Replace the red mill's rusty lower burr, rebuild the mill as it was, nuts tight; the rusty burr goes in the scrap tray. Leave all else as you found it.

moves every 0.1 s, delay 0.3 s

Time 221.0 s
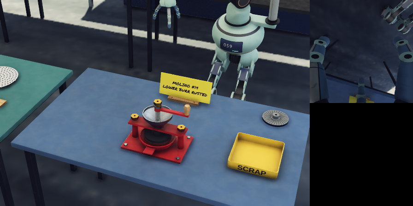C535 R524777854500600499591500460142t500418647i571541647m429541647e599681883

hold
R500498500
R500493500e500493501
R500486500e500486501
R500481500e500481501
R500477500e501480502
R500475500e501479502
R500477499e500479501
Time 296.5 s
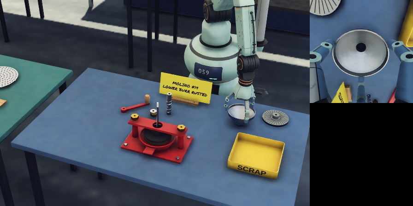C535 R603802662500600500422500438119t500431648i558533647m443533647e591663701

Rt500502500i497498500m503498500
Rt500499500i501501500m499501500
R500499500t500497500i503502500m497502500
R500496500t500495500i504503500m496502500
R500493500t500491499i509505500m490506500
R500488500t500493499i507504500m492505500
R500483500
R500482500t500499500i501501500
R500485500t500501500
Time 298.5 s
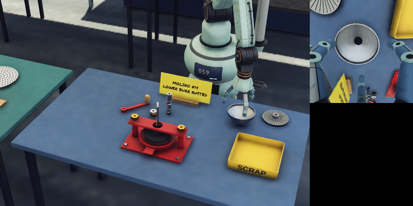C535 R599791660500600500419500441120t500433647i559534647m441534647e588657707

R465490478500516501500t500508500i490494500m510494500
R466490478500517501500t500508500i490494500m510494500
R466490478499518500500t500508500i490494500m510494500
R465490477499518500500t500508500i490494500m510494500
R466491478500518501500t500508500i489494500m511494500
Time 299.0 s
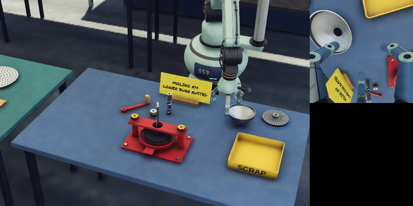C535 R581786648500600500407500462093t500441647i545526647m454526647e579658705

R465492477500519501500t500511500i489494500m511494500
R465492477500518501500t500512500i495498500m505497500
R465493478500517500500t500512500i495498500m505497500
R465494478499517500500t500512500i498499500
R466495478499515501500t500503499i493496498m507496498
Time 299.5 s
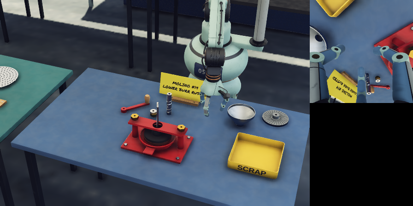C535 R562780636500600500400500496062t500453647i530517647m469518647e570662702

R466496477500514501500t500512496i481489492m519489492
R466499478500512501500t500504499i495497498m505497498
R469503481500510500500t500513497i489493495m512493495
R478510486500507500500t500498502i511506504m489506504
R488516492499504501500
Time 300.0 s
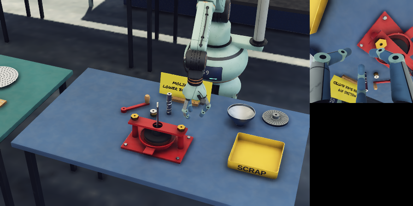C535 R543777624500600500404500526038t500468646i521513645m479512645e561671696

R496521497
R500524500t500497501
R500521500500500500500
R500514500
R500508500
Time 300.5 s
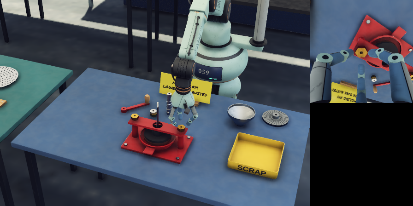C535 R533783617500600500407500537040t500471646i524514646m476514646e556682691

hold
hold
hold
Rt500512500i491494500m510495500
hold
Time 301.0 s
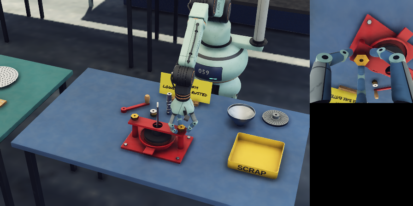C535 R533790617500600500407500537044t500470646i526515646m474515646e555685689

Rt500511500i490494500m510494500
R500500499t500504497i494497497m506497497
Rt500513493i483490490m516490490
Rt500522487i473484481m527484481
R500499500500497500500t500524487i472484480m528484480
R500499500500491500500t500523487i473485481
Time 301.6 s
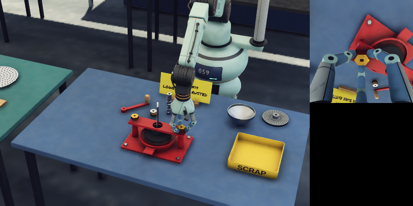C535 R533790617500600500407500537029t500478648i520511647m481511647e555685689

R500498500500478500500
R500498500500461500500t500522488i474483482
R500498500500450499500m529487481
R500498500500446499500t500519490i478483485m527489484
R500498499500446500500t500521488i475482482m529488481
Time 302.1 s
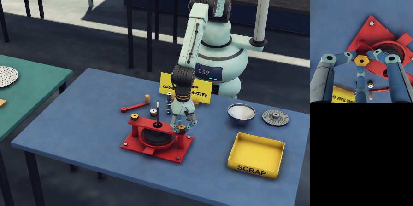C535 R533790617500600500402500522026t500480645i517512645m481509645e555685689

R500498499500445500500i475482482
R500498499500446499500t500522488
R500498499500445499500
R500498499500445500500
R500498499500446500500
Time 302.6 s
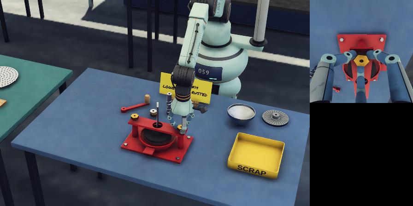C535 R533790617500600500428500431026t500479645i517511645m481509645e555685689

R501498499500445499500
R501498499500445499500i475482482m529489482
R501498499500446500500
R501498499500445500500
R501498499500444500500
